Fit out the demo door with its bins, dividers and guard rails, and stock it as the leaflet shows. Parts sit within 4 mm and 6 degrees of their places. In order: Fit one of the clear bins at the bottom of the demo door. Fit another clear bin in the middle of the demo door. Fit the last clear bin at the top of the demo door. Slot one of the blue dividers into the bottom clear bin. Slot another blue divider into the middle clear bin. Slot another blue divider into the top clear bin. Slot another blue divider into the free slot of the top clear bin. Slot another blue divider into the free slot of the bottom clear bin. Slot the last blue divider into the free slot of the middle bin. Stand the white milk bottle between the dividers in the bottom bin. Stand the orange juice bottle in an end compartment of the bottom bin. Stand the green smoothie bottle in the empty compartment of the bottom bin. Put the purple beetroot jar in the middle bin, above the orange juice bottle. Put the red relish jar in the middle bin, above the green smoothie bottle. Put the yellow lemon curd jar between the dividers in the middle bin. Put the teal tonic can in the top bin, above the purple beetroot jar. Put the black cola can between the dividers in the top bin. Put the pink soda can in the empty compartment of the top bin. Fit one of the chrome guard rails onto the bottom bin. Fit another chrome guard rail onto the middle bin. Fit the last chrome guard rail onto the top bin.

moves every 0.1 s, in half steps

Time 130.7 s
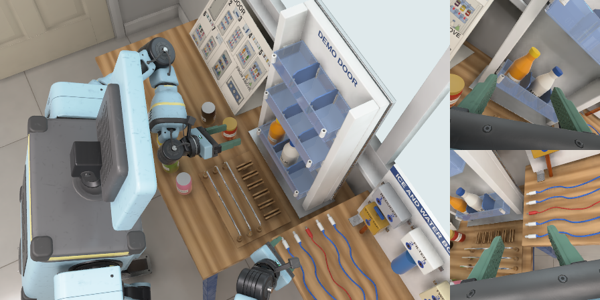C564 R554855342550566557561520423065e494824242 L516875442589522539545457422080e455841494

L431506509502522471500e416518535
L424510512505524471500e400518533
L417512511507524472500e400510530
L410518510507524475500e403504523
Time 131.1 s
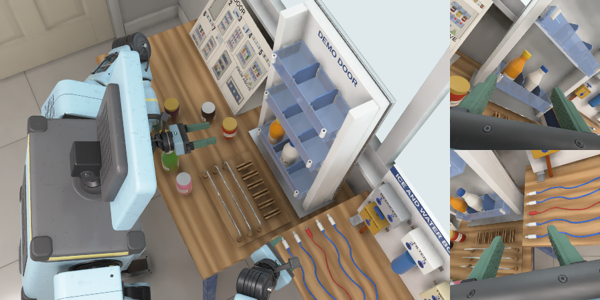C564 R554855342550566557561520423065e494824242 L499877444597501523521452415080e434844501

L407524508510524477500e410500518
L405528504514520486500e420496511
L402534501516516492500
L410540498519512502500
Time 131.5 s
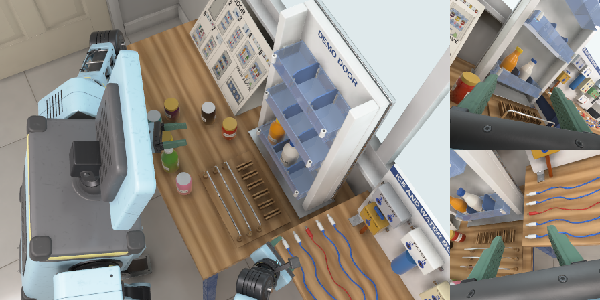C564 R554855342550566557561519423065e494824242 L480882445599490509504457410080e417844504

L421544491521506512500e463508499
L434540486524500519500
L447540483524496524500
L461538482522492527500e483524489
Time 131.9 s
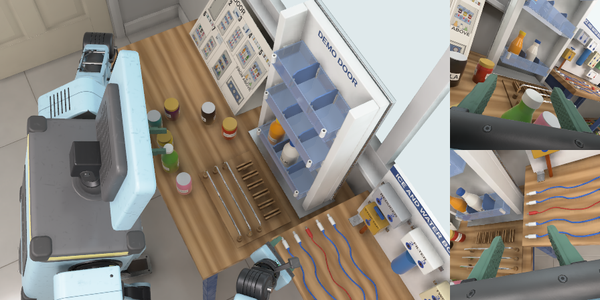C564 R554855342550566557561520423065e494824242 L462892443600502505505475403080e411846503

L469536481522490527500
L476534479522490527500
L482534478520490526500
L486534479515492522500
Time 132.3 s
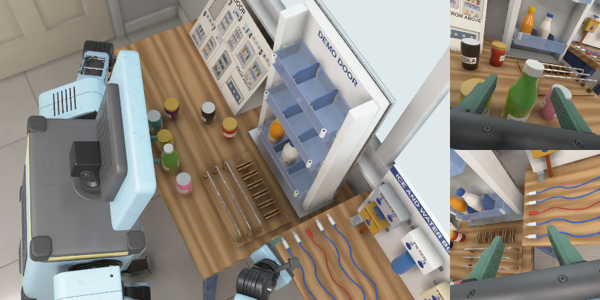C564 R554855342550566557561520423065e494824242 L456899439597519513514492401080e410854499

L492532484510494516500
L497518490
L500506497502500501500
hold
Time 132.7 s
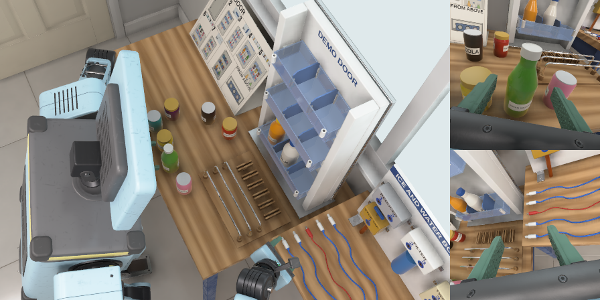C564 R554855342550566557561520423065e494824242 L455904436595527518518500402080e410859497

hold
L516508502500496500500
L533518506500494500500
L541522507500494500500
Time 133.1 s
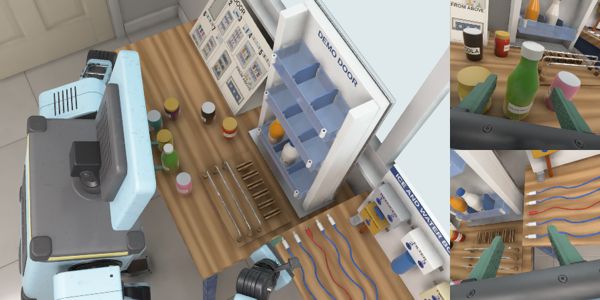C564 R554855341550566557561520423065e494824242 L458907436594527520520500402080e412860496

L542524508500494500500
L539522508
L534520509
L521512506
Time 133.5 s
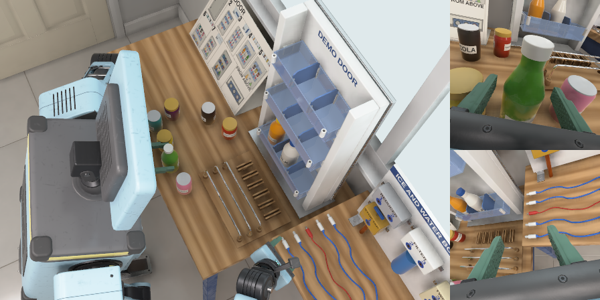C564 R554855342550566557561520423065e494824242 L467912438594526522523500403080e415862495

hold
hold
L498500499500500500460
L500500500500500500460
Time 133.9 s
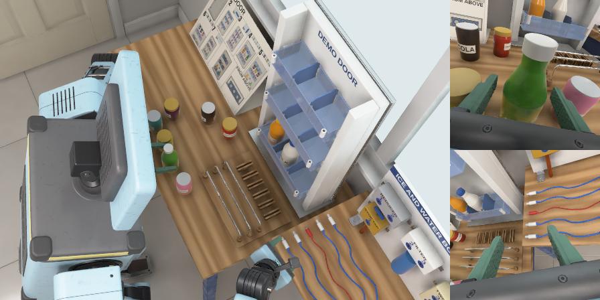C564 R554855342550566557561520423065e494824242 L468912438594526522523500403072e416862495

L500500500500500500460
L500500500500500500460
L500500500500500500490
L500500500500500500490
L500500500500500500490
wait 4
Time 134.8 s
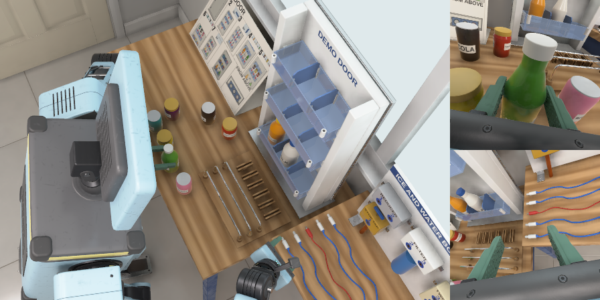C564 R554855342550566557561520423065e494824242 L468912438594526522523500403054e416862495

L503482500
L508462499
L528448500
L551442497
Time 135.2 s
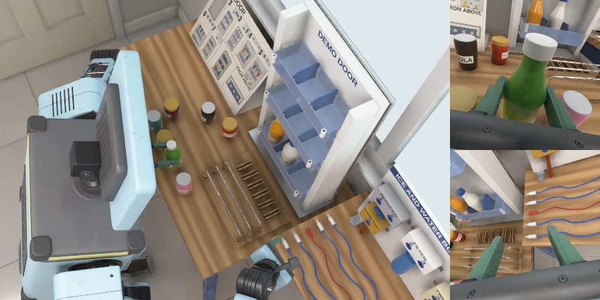C564 R554855342550566557561520423065e494824242 L472904438594527522523500403055e416859497

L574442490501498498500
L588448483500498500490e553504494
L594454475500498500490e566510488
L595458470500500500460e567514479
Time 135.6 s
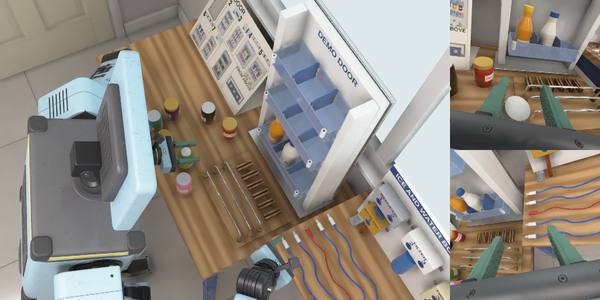C564 R554855342550566557561520423065e494824242 L489894435593527524524500403047e426859496

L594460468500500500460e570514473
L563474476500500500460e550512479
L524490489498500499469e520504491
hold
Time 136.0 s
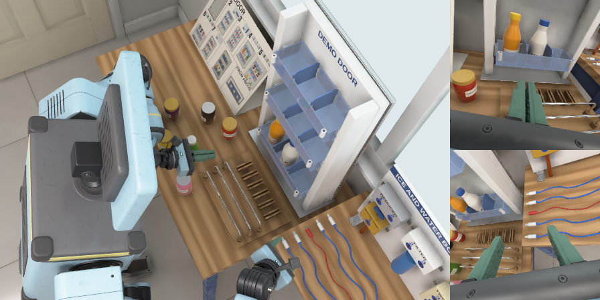C564 R554855342550566557561520423065e494824242 L503888430593526524525500403000e437861492

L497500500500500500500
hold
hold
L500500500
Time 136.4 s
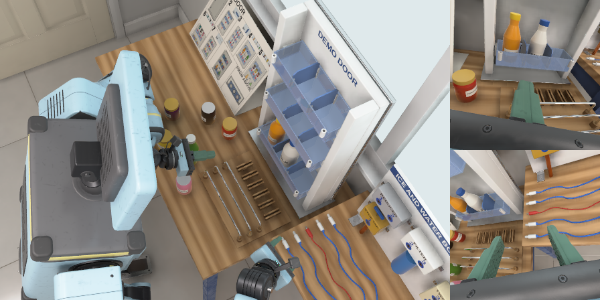C564 R554855341550566557561520423065e494824242 L503888430593527524524500403000e437861492

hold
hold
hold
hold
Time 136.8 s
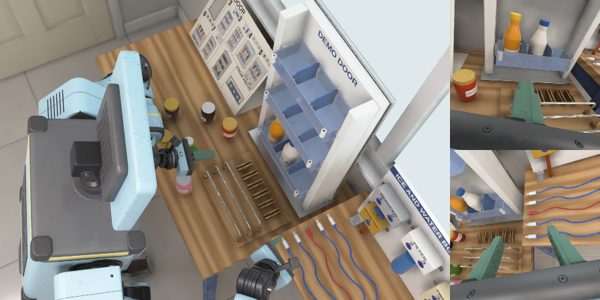C564 R554855342550566557561520423065e494824242 L503888430593527524524500403000e437861492

hold
hold
hold
hold
L480510487497496500540
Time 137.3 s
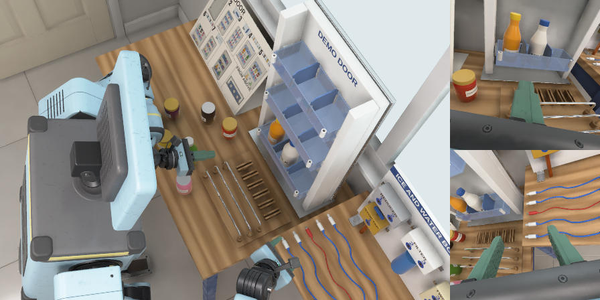C564 R554855342550566557561520423065e494824242 L502888429593527524525500403000e437861492

L457522474496494499540
L437532470493490499540
L423538478493488502540e456556465
L424538496495486506540e432546477
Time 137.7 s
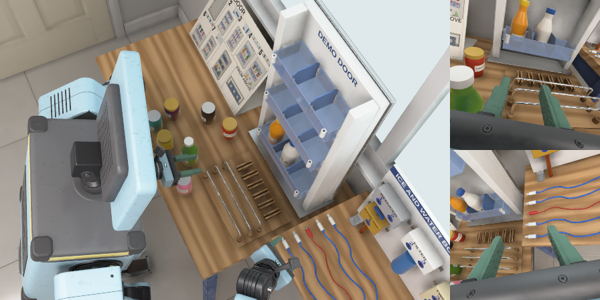C564 R554855341550566557561520423065e494824242 L488896424591530530533496406051e431872485

L431536519496484512536e419526489
L440538544498484516500e411502509
L448538563499486517500e422478525
L462532564500490513500
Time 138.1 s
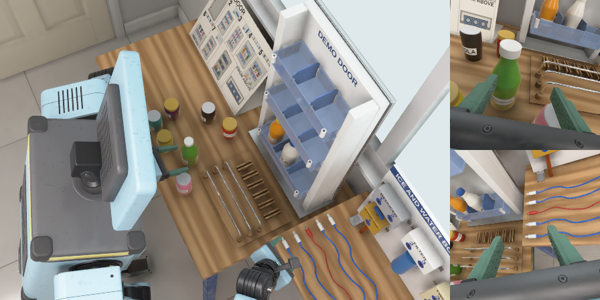C564 R554855341550566557561520423065e494824242 L476903433584539539543498410080e413873487

L477522555502494507500
L490512533
hold
L500502500499500502500
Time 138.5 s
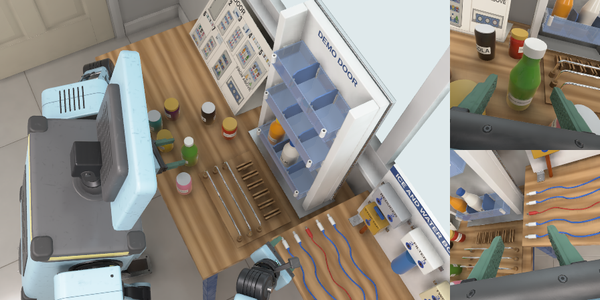C564 R554855342550566557561520423065e494824242 L473906440581541541545500411080e409867491

L500500500
hold
L503502500
L515508504
